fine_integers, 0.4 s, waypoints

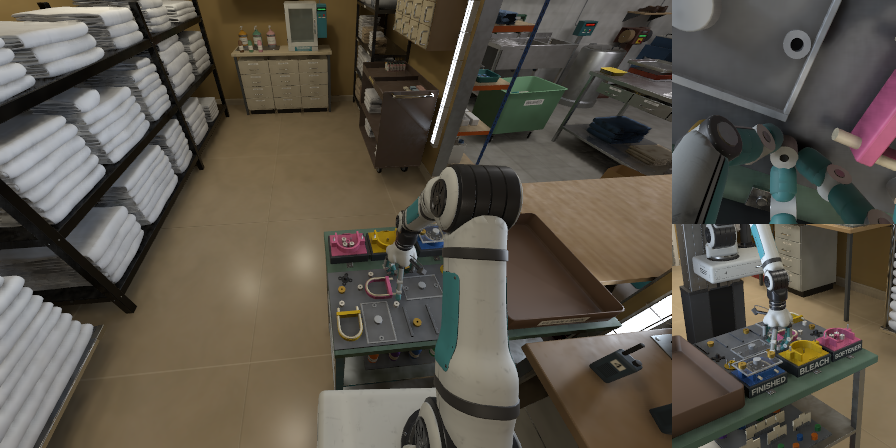R 590 -52 875, 0 0 -100, 45 89 0, 14, tips 0 -15 147, 111 -36 131, 9 13 147, -9 12 147, -109 -36 132. Base. Camera 25 185 1673, 72 -2 -70, -2 -100 0
58991,-5185,87501,-7299,-30539,21,1427,0,-1493,14687,11121,-3595,13079,937,1250,14679,-906,1176,14683,-10927,-3574,13220,0,0,0

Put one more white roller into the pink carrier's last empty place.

58990,-5103,89452,-7300,-30542,19,1054,0,-1268,14525,10961,-3508,13238,764,1083,14552,-725,1011,14553,-10832,-3502,13334,6,5,2
